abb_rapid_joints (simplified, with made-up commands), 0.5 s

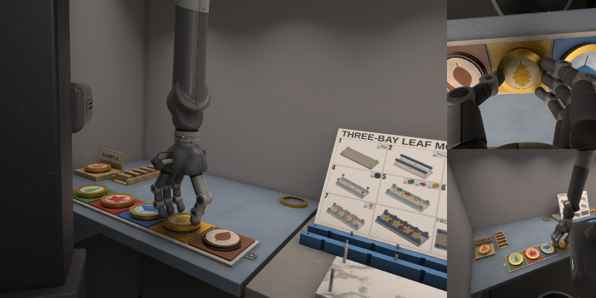R joints 74 41 0 139 1 1 -110, 147 -315 53, 0 0 -100, 83 56 0, 65, tips 0 -42 175, 30 41 178, 0 46 178, -30 38 178. Torso joints 919. Base. Camera -583 -176 358, 94 -30 -19, -29 -95 7
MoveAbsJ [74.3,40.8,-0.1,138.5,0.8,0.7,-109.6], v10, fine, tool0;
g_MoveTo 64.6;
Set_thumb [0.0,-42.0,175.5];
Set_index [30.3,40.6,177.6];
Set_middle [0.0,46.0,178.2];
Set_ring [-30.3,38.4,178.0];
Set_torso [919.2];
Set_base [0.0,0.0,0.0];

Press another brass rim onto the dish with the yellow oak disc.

MoveAbsJ [74.3,41.8,-0.2,138.2,0.9,0.0,-109.4], v10, fine, tool0;
g_MoveTo 49.8;
Set_thumb [0.0,-30.0,173.4];
Set_index [30.3,35.6,177.6];
Set_middle [0.0,36.0,177.2];
Set_ring [-30.3,36.4,177.0];
Set_base [-0.1,0.0,0.0];
